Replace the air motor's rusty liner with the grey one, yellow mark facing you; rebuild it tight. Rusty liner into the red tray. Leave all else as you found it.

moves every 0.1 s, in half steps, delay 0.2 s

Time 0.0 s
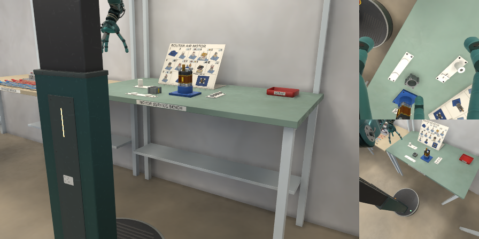C515 R406517687500600500546500589148t500416653i573542653m427542653e421439641

hold
R500494500
R500482500e500482500
R500470500e500472500
R500470500e501472497
R501484497
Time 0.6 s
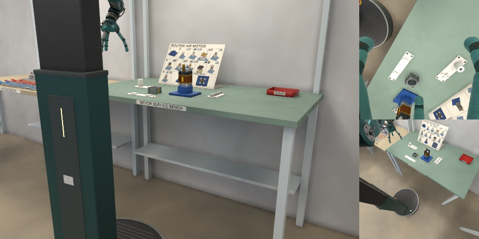C515 R406514688500600500546500589148t500416653i573542653m427542653e421437641

hold
hold
hold
hold
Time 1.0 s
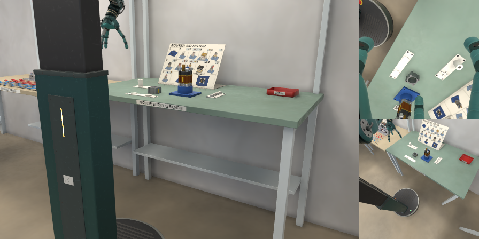C515 R406512687500600500546500589148t500416653i573542653m427542653e421433641

R500502500t500502500i499499500m501499500
Rt500507500i494497500m506497500
Rt500512500i490494500m510494500
Rt500511500i490494500m510494500
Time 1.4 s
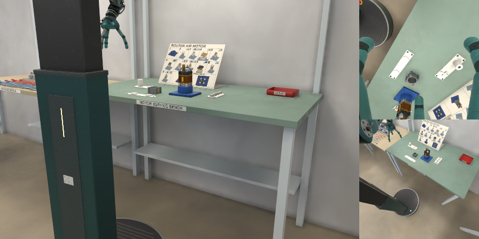C515 R406512687500600500546500589148t500417653i572541653m428541653e421433641

R500502500t500508500i491495500m509495500
Rt500505500i491495500m509495500
Rt500504500i491495500m509495500
Rt500506500i491495500m509495500
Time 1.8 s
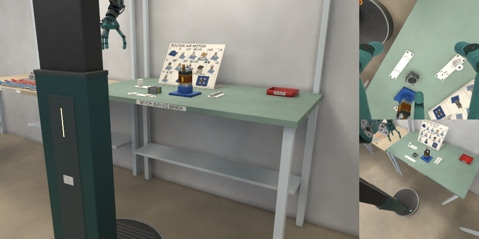C515 R406512687500600500546500589120t500431653i559534653m441534653e421434641

Rt500507500i491495500m509495500
R499500503503498501500t500508500i490494500m510494500
R499504509505494503500t500508500i490494500m510494500
R499508515508490504500t500508500i490494500m510494500
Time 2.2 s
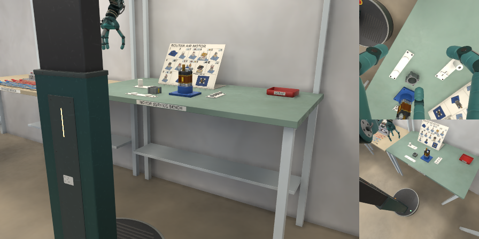C515 R406512687500600500546500589098t500439653i548528653m452528653e421434641

R498514520513484506500t500508500i490494500m510494500
R496514527517480507500t500508500i489494500m511494500
R494516532520474508500t500511500i489494500m511494500e501532491
R492520532522470509500t500512500i489493500m511493500e502548487
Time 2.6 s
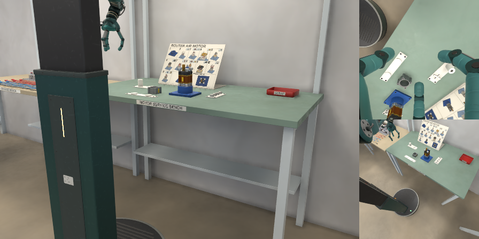C515 R406514691496600507538495592072t500449653i535520653m465520653e421437640

R491520535527464510500t500513500i489493500m511493500e503548489
R491518535529460511500t500513499i494497499m506497499e502548487
R489520531531454511500t500513499i494497499m506497499e503556482
R489516529533450510500t500513500e503560478
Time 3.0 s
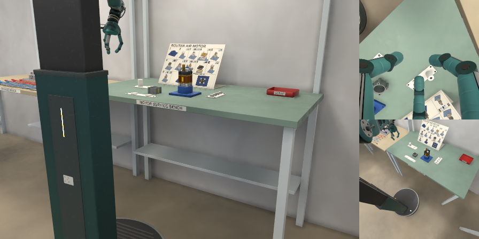C515 R404517697488597519521483596045t500462653i524514653m476514653e421445639

R489514523534446508500t500506498i489494496m511494496
R489514512534442506500t500501500i499500500m501500500
R491512503535438503500t500502500i499499500m501499500
R493512492534434499500t500515494i486492492m514492492
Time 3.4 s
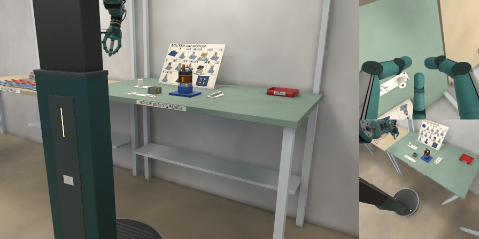C515 R401521704469589534485460590021t500477651i515508651m485508651e422456635

R496510480532432496500t500502500i502501501m498501501
R500510468531432492500t500497502
R504510456530430490500
R510510448527430485500
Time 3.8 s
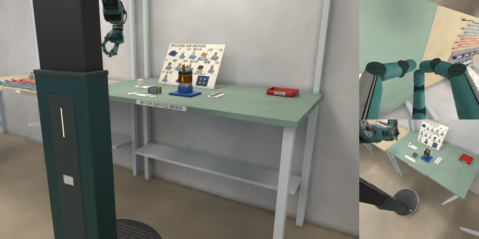C515 R399522702455582536452444567006t500486649i509505648m491505648e423470628

R518510439523430482500
R523510431520432478500
R532510426519434475500
R537508422516438473500
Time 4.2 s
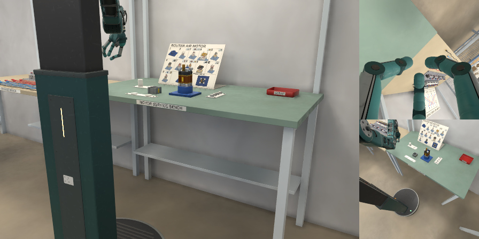C515 R402525690447581525421442518024t500479652i517510652m483510652e424484617

R543506420513440470500
R547504419511444469500
R550502422508448468500
R551498424504452467500
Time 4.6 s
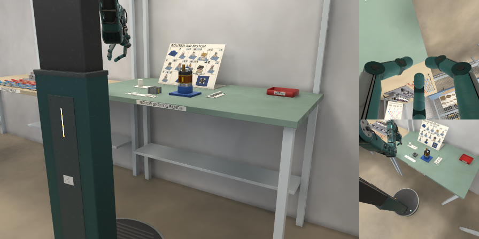C515 R410526674455588513412459475024t500479652i517510652m483510652e426495604

R551494426502456468500
R551492430501462470500
R548492435501466470500
R544490443499470473500
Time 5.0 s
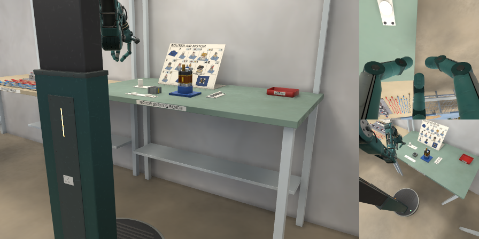C515 R420526660471596505417478449024t500479652i517510652m483510652e427502592

R540488449498474475500
R536488456497480480500
R530490463499484484500
R522490472500488487500
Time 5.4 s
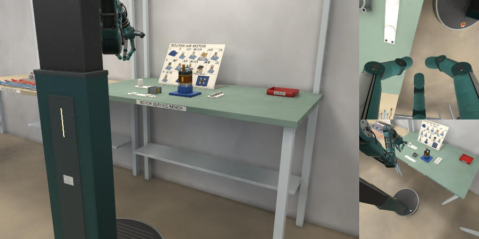C515 R431524647491600501428494430024t500479652i517510652m483510652e428505582

R516492480499492490500
R509496489498496494500
hold
hold
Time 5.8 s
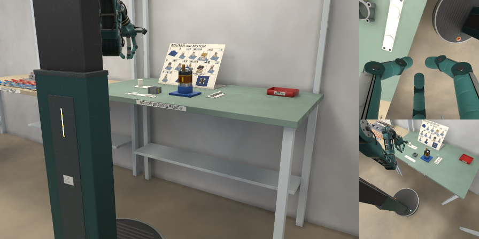C515 R435522641499600501433500425024t500479652i517510652m483510652e428507578

R500500500
hold
B500500499
B501500493
B504500482
B506500467
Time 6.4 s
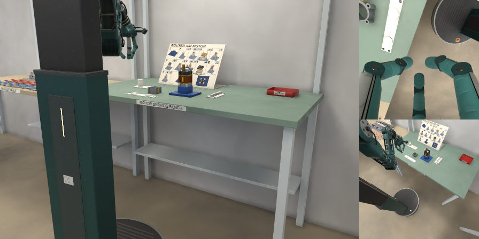C515 R436522641500600500434500425024t500479652i517510652m483510652e428507577

B509500454
R505502503 B511499442
B513499433
B514499426
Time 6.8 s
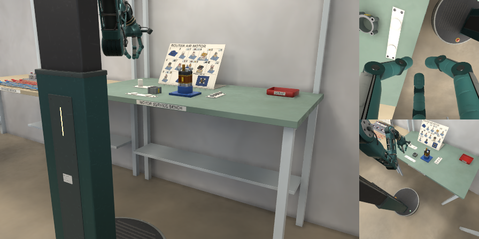C515 R442522641500600500429500429024t500479652i517510652m483510652e432507578

B515499422
B515499419
B515499420
B515499423
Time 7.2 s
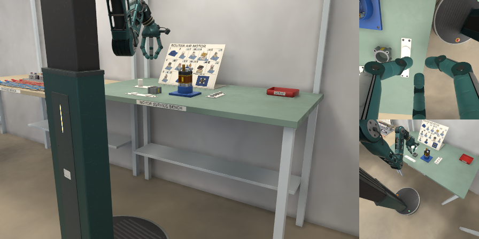C515 R469522639500600500416500447024t500479652i517510652m483510652e443507580

B514499429
B512499436
B510499447
R497498499 B508499459
